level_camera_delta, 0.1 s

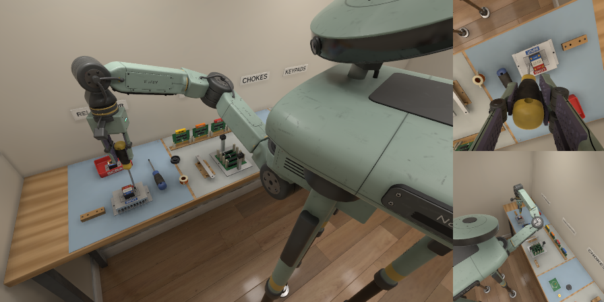R -310 426 488, 0 100 0, -99 0 -15, 30. Base. Camera 637, 2 64 77, 100 -3 0

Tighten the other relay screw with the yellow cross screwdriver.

R499499501500443500470 B500500500
